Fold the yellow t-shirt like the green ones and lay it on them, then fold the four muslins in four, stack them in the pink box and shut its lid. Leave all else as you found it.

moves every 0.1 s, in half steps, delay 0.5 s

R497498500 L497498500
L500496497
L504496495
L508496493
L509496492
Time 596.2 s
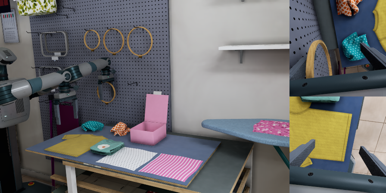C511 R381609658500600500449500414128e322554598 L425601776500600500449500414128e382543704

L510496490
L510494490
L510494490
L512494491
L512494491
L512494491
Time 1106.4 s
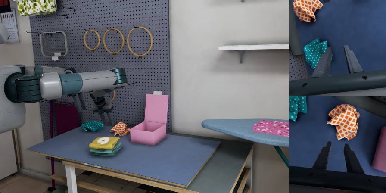C511 R435634713521589540594493467037e461543616 L387611728522598503452514413036e288539720

R515546523503504500500e481532519
R512546521
R508532516
R504518508
hold
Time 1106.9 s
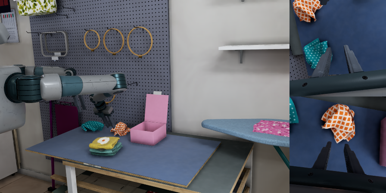C511 R438640716525587542587499450037e460549618 L387611728522598503452514413036e288539720

hold
hold
hold
hold
hold
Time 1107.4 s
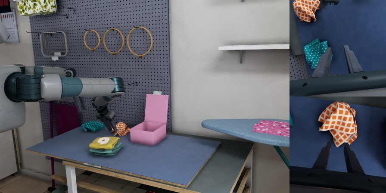C511 R440647720526587543586500449037e457554621 L387611728522598503452514413036e288539720

R500498500
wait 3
R500498497496500502500
R500500497492500504500
R500500497488500506500
R498502496486500509500
R498502496483500510500
R498504499482500511500
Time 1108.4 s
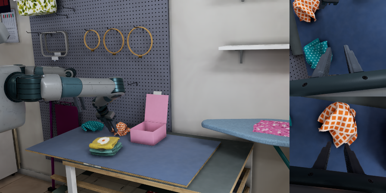C511 R440648720526587543586500449037e457555621 L387611728522598503452514413036e288539720

R498504499481500513500
R500506500479500515500
R500508500479500515500
R499510502479500512500
R500514503482500511500e466516537
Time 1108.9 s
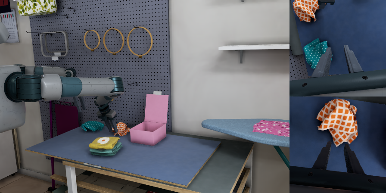C511 R441649719521591535586500449037e456554622 L387611728522598503452514413036e288539720

R502520504482500511500e461520536
R502524504484500511500
R502524504487500508500
R499518502491500506500
hold
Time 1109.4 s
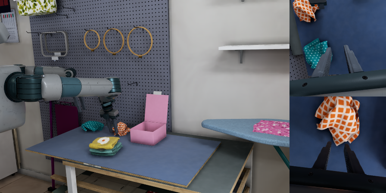C511 R441650720513597522586500449037e452555627 L387611728522598503452514413036e288539720

hold
hold
hold
hold
R501498498500500500494
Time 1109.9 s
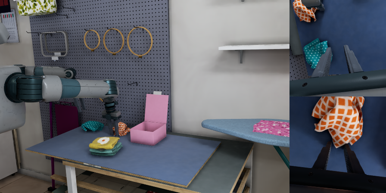C511 R441655721507599512586500449037e446558632 L387611728522598503452514413036e288539720

hold
hold
hold
R497498498501500498493
hold
hold
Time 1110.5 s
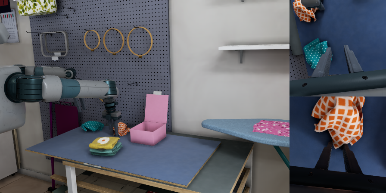C511 R441655721507599512586500449031e445559633 L387611728522598503452514413036e288539720

R500498497500500500500
hold
R500498497500500500494
hold
hold
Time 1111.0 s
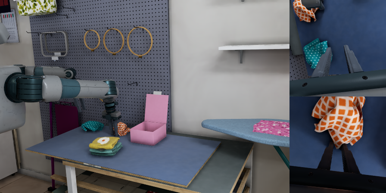C511 R441655721507599512586500449024e445559633 L387611728522598503452514413036e288539720

hold
R500496497500500500494
hold
hold
hold
R498498499500500500494
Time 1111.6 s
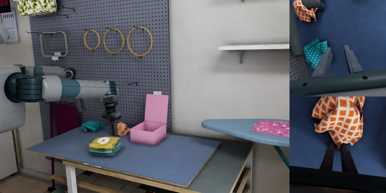C511 R441655721507599512586500449018e445559633 L387611728522598503452514413036e288539720

R498498499500500500494
R498498499500500500495
hold
hold
hold
hold
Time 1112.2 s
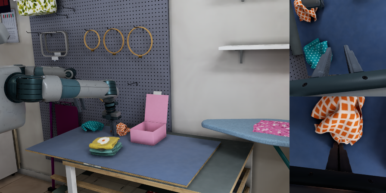C511 R441655721507599512586500449002e445559633 L387611728522598503452514413036e288539720

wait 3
R500486497 L496496495500500497500
R500476497 L492496491496502495500
R500464497 L487494491495502494500
R498460499 L486494489494502491500
R498456499 L484494488494502491500
R498454499 L485494487494502491500
R500450497500498500500 L482494487494504491500
R500446497500496500500 L485494484493504490500
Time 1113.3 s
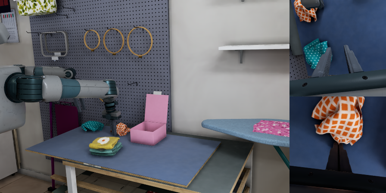C511 R441654721507599512586500449002e445558633 L387611727523597503452514413036e287539720

R497444498498490499500e500468503 L482496484491502488500
R495442496498486499500 L483496483491502488500
R495440496497482498500 L483498483491502488500
R492438494496480499500 L483496483492502487500
R490434493496478499500 L484496481491502486500
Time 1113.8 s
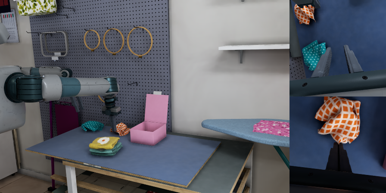C511 R441646721507599512586500449002e447554632 L384610726528596499451514414036e280541721

R489432492496476499500 L481496481491500486500
R484432491497476498500 L481496479489500484500
R483430490497476498500e500462500 L483494480489502484500e468518499
R481430489497476498500e500460500 L483494480489502484500e460524498
R481428489496474499500e498460499 L483496480489502484500e458524496
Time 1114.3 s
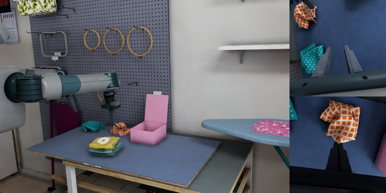C511 R441636721507599512590499457002e449547631 L381610723536593493451513414036e272544721

R481428489496474499500e498462496 L482496477489502484500
R479428487496472499500e498464496 L482496477489502484500
R479430487496472499500e497468498 L482496477487502483500
R479430485496472499500e497466498 L482494477487502483500
R477432483496470499500e497466498 L482496477487502483500
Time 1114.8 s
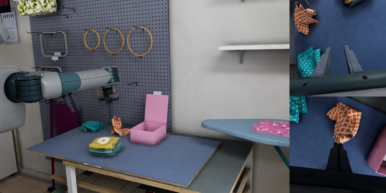C511 R438623720506599510596497472002e450540630 L378610719544589487451512413036e263548721

R477430483496470499500 L482496477486502485500
R476430482497470500500 L482496477486502485500
R474432478497470500500 L482498477486502485500
R472434477497468500500 L482498477487502483500
R472434474496468499500 L485498477487502483500
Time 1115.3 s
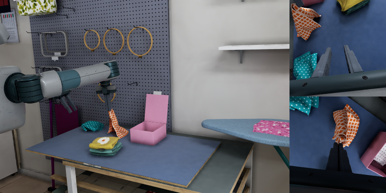C511 R434609718505599509599496490002e450532629 L375609715553582480452510413036e254553720

R469434475496468499500 L485500477487502483500
R469434472496468499500 L484498478487502483500
R467438471496468499500e495464494 L484500478487502483500
R467438471496470499500 L485498479487502483500
R467440468496470499500 L488498479487502483500
